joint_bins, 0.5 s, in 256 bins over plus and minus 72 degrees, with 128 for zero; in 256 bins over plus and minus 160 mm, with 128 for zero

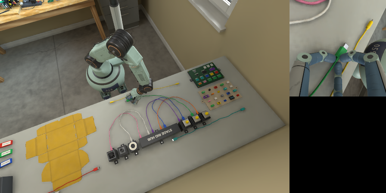R joints -39 36 123 149 -51 54, 245 116 7, -17 -56 -81, -95 -13 29, 11, tips 0 -14 132, 12 7 133, -11 7 132. Torso joints 282. Base. Camera 742 89 1019, -42 13 -90, 38 92 -4

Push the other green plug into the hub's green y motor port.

128 128 128 128 128 128 6 128 132 127 126 128 127 131 126 127 128 128 128 128
